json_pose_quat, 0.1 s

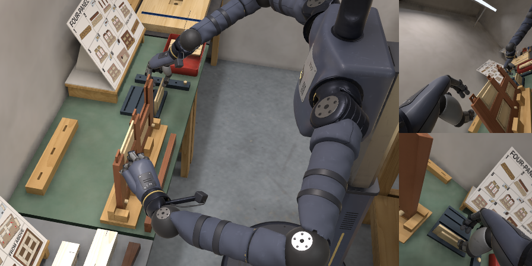R 567 -311 936, 0 0 -100, 100 -8 0, 21, tips 15 29 124, 24 64 125, 6 65 126, -10 40 66, -21 39 59. L 537 258 1113, 39 -60 -70, -38 58 -72, 35, tips 15 -22 125, 24 -72 126, 6 -72 125, -9 -40 66, -21 -39 60. Camera 353 1106 2125, 3 -71 -71, -99 -9 5
{"right": {"position": [0.567, -0.311, 0.936], "rotation": [0.001, 0.735, 0.678, 0.001], "gripper": 0.021, "thumb": [0.015, 0.029, 0.124], "index": [0.024, 0.064, 0.125], "middle": [0.006, 0.065, 0.126], "ring": [-0.010, 0.040, 0.066], "little": [-0.021, 0.039, 0.059]}, "left": {"position": [0.537, 0.258, 1.113], "rotation": [0.111, -0.262, 0.883, -0.374], "gripper": 0.035, "thumb": [0.015, -0.022, 0.125], "index": [0.024, -0.072, 0.126], "middle": [0.006, -0.072, 0.125], "ring": [-0.009, -0.040, 0.066], "little": [-0.021, -0.039, 0.060]}}

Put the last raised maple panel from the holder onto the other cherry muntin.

{"right": {"position": [0.567, -0.311, 0.923], "thumb": [0.015, 0.028, 0.124], "little": [-0.021, 0.040, 0.058]}, "left": {"index": [0.024, -0.071, 0.126], "middle": [0.006, -0.071, 0.125], "ring": [-0.010, -0.040, 0.066]}}
